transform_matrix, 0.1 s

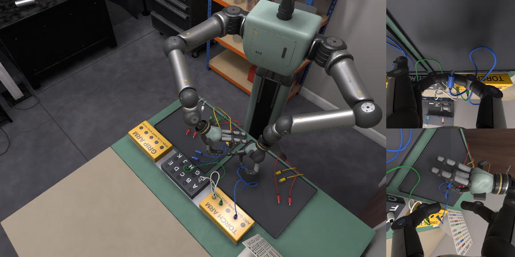R 597 30 190, -15 66 -73, -49 59 64, 35, tips 0 -27 129, 23 102 129, 0 26 131, -23 102 129. L 582 114 82, 42 -26 -87, 48 88 -3, 6, tips 0 14 127, 23 -87 141, 0 -10 130, -23 -89 140. Base. Camera 1237 267 1271, -50 -32 -81, -52 85 -1
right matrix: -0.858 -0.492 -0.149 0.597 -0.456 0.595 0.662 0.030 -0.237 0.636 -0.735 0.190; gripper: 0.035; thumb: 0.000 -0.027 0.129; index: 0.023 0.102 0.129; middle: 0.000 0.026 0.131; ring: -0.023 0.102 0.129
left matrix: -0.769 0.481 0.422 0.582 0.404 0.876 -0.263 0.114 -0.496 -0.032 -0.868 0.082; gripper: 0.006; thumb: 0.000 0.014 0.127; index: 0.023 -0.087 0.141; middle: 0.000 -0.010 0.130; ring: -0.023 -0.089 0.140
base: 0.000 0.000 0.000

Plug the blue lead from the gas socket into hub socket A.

right matrix: -0.979 -0.127 -0.159 0.604 -0.199 0.757 0.622 0.037 0.042 0.641 -0.766 0.192; index: 0.023 0.102 0.130; ring: -0.023 0.102 0.130
left matrix: -0.563 0.587 0.582 0.589 0.511 0.800 -0.314 0.110 -0.650 0.120 -0.751 0.092; gripper: 0.000; thumb: 0.000 -0.002 0.117; middle: 0.000 0.018 0.109; ring: -0.023 -0.090 0.140
